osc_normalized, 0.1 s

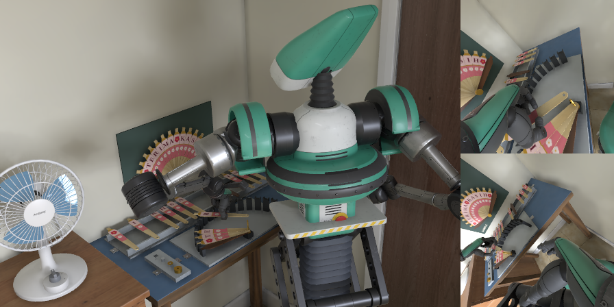R 180 -85 108, -17 96 -23, 85 2 -52, 96, tips 15 -12 123, 21 106 124, 4 106 125, -13 107 122, -28 104 102. L 290 239 77, -1 -1 -100, -93 37 1, 9, tips 18 -29 107, 18 -63 109, 6 -44 68, -9 -41 61, -21 -40 55. Base. Camera -1208 464 1015, 89 -15 -42, -19 -98 -6

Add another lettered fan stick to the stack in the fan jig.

[0.000, 0.000, 0.000, 0.000, 0.000, 0.000, -1.00, 0.000, 0.000, 0.000, 0.000, 0.000, 0.000, 0.000, 0.000, 0.000, 0.000, 0.000, 0.000, 0.000, 0.000, 0.000, -0.006, 0.002, -0.003, 0.000, 0.000, 0.000, 0.88, 0.000, 0.000, 0.000, 0.000, 0.000, 0.000, 0.000, 0.000, 0.000, 0.000, 0.000, 0.000, 0.000, 0.000, 0.000, 0.000, 0.000, 0.000]
